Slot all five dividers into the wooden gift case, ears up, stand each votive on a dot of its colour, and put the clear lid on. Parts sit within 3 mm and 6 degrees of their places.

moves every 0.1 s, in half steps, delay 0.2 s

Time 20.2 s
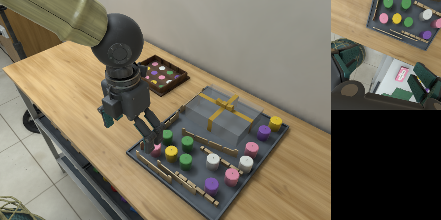C544 R480610346501600500579500439112e389478323

hold
B505500495
B516500484
B531499469
R504504502 B543498456
R504502499 B551498448
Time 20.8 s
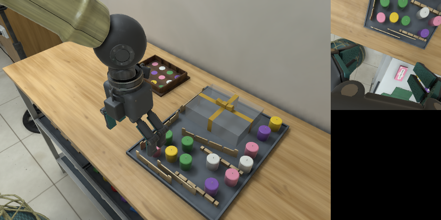C544 R483610344501600500577500436112e390478324

B556497445
R500500500 B554497446
B547498454
B535499466
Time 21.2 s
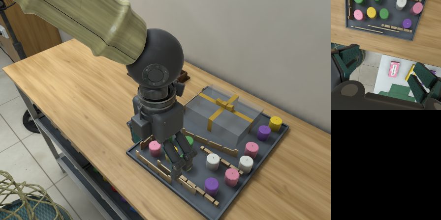C544 R498610330501600500565500424112e402478325

R496496501 B521499480
hold
R495496504
hold
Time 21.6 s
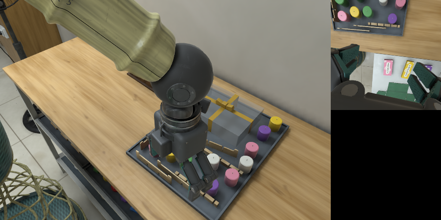C544 R506610322500600500559500419112e411478325

hold
hold
hold
hold
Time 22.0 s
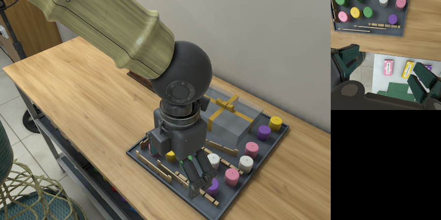C544 R506610323500600500559500419112e411478326

hold
hold
R508500521500502500460e508502534
R519498543500506500460e515506568
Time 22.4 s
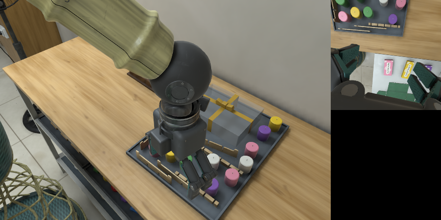C544 R506610323501600500559500419112e411478326

R525500558500518500460e519510577
R526500563500528500460
R528498559500532500482
R529500560500534500500
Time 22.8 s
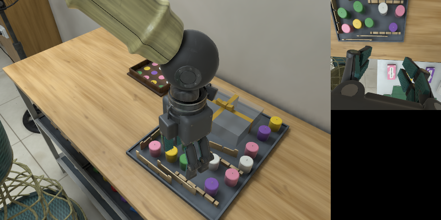C544 R510610333500600500551500414063e414479337

R529500563500534500500
R526500563500534500500
R526500560502536499500
R528500559502536499500
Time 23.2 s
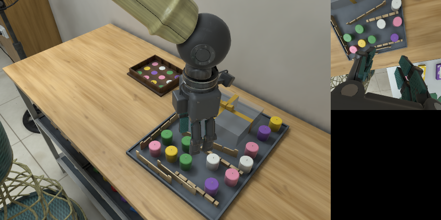C544 R516610346500600500527500404056e418483353

R528504562500534500500
R528508562500534500500
R525512558500534500500
R526516556500534500500
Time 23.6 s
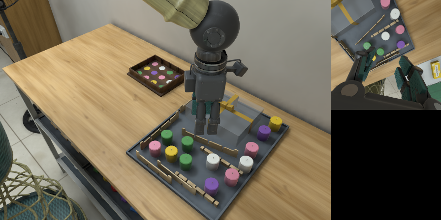C544 R522611359500600500500500400056e421488368

R526524556502534499500e520530545
R523534552502534499500e522532543
R520542545500534500500e521536546
R517548540500534500500
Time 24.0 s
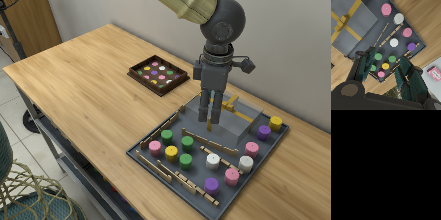C544 R528615372500600500473500404056e424495380

R514556532500528497500
R510562520500520497500
R504556509500510500500
R501542504
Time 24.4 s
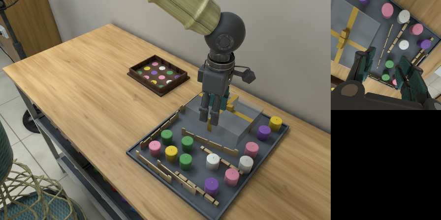C544 R532629380500600500451500413056e431506392

R498522501
hold
hold
hold
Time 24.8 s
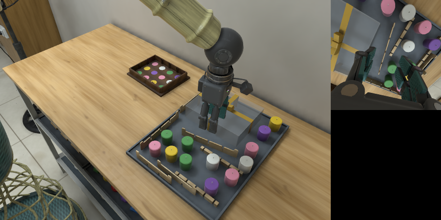C544 R532635381500600500450500414056e434508392

R500500500500502500468
hold
hold
hold
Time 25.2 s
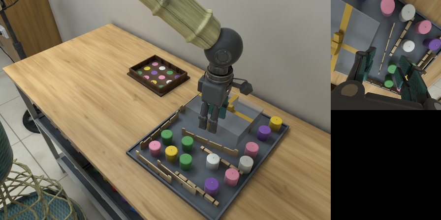C544 R532635381500600500449500414048e434508392

R500502500
R498518501
R497534502
R497546502e518518507
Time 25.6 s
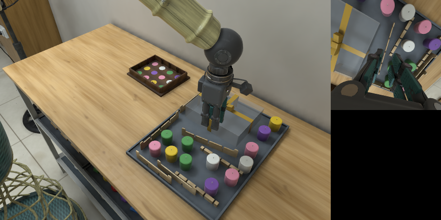C544 R532635381500600500449500414024e434508392

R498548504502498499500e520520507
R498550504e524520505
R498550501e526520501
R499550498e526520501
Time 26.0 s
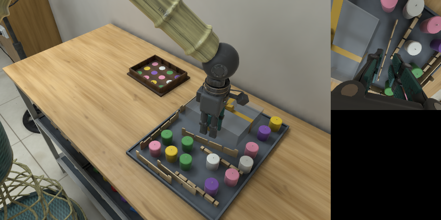C544 R531646381500600500450500414024e438512394

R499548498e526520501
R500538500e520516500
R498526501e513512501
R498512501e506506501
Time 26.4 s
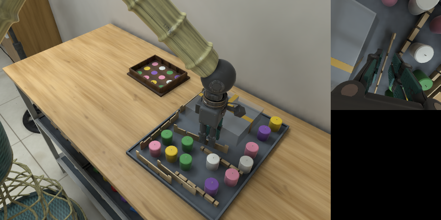C544 R531656381500600500450500414024e444516394

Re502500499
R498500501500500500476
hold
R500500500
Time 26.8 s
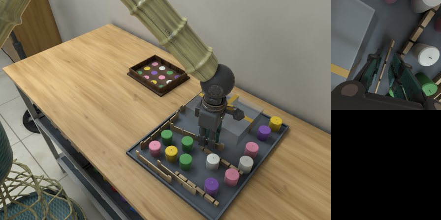C544 R531659381500600500450500413024e446518394

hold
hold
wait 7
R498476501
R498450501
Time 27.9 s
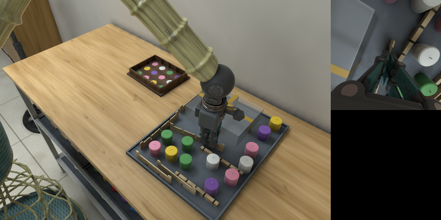C544 R531659381500600500450500413002e446518394

R498426501
R500416503
R497418512
R490428524498502501500
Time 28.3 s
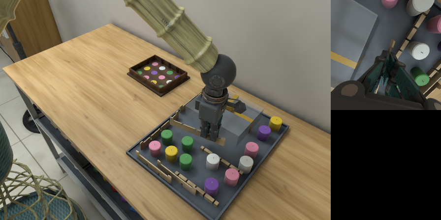C544 R531649382500600500450501413002e441513393

R481444551497504500500
R471458576499506498500e452480513
R464474590500506500500e465472489
R463482592500506500500e471472481
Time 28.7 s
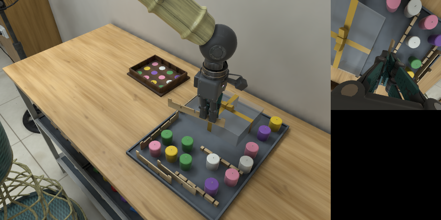C544 R529633387501600500449500414002e430508396

R462492594500508500500e477482489
R462496597500508500500e485486489
R462498597500508500500e488490497
R464498596502508499500e490494497
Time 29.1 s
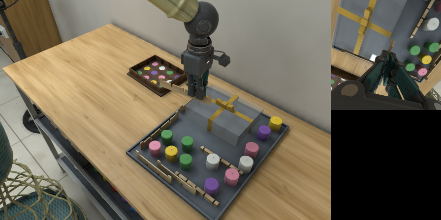C544 R521629407501600499444500417002e423503395

R461500596502506499500e496496495
R461500596500506500500e498500501
R462500597500508500500e497504510
R462502594500508500500e503506508
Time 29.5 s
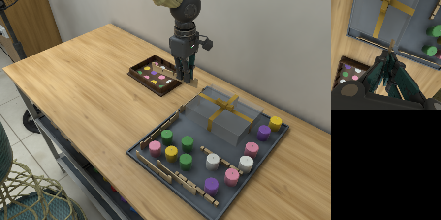C544 R512629429502600498439500420002e420502395

R464502596500508500500e511508505
R464502596502508499500e510510507
R461504596502508499500e507516517
R461510596499508498500e515520517
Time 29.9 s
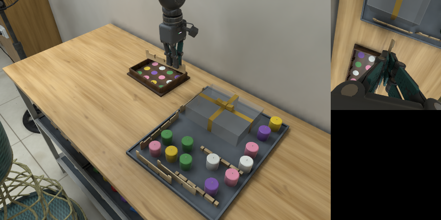C544 R504629450502600497435499424002e420503397

R463520592499506498500e527526517
R468532585502506499500e531532519
R475544568e531536522
R479550550e520536527
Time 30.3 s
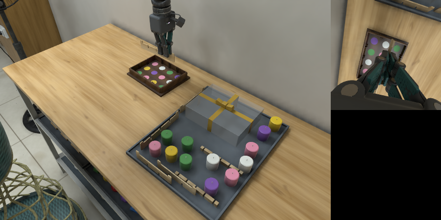C544 R495632471504600496430499428002e423508401

R487548527500502500500e510528525
R494542512e509522519
R498522504e506510508
Re501502502
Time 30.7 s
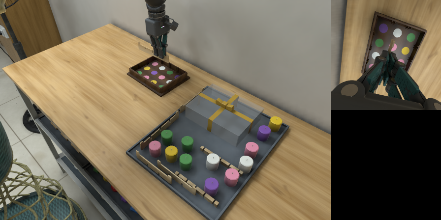C544 R491642482503600496429500430002e428516407

hold
R499500498
hold
hold
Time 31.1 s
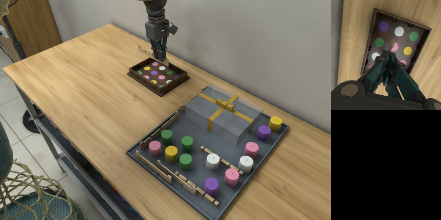C544 R491645483504600496428500430002e428517408

hold
R502500499
hold
R500500500
hold
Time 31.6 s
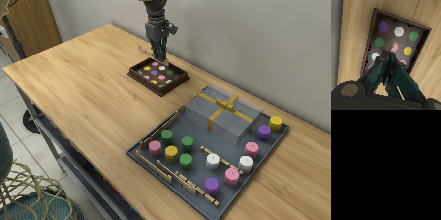C544 R491645483504600496428500430002e429517408

hold
R500502500
R503506500
R503510500502500499500
R503510500
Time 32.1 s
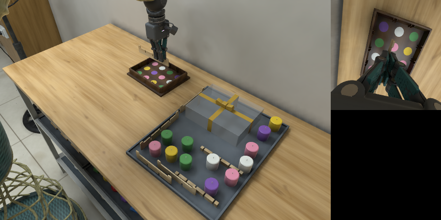C544 R491645483504600496428500430002e429517408

R503510500
R503510500
R501510502
R500510500
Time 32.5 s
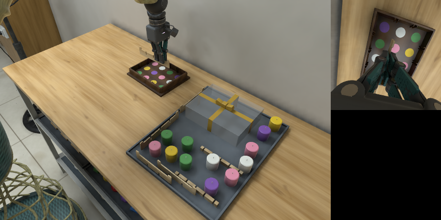C544 R491647483504600497428501430002e429518409

R500510500
R500510500
R498506501
hold
